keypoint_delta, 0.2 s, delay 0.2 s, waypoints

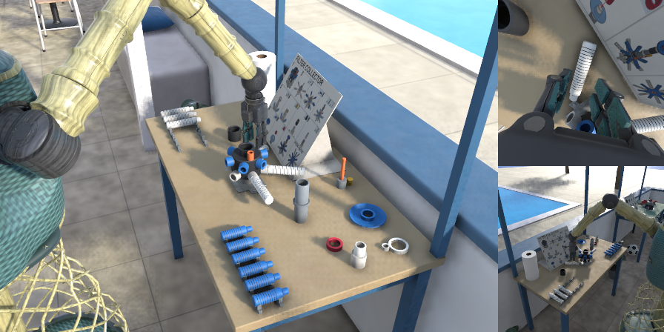R 5 885 1448, 0 100 0, 78 0 -63, 45. Base. Camera 1775, -1 57 82, 100 2 0

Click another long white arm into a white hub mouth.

R499525500 B500500500
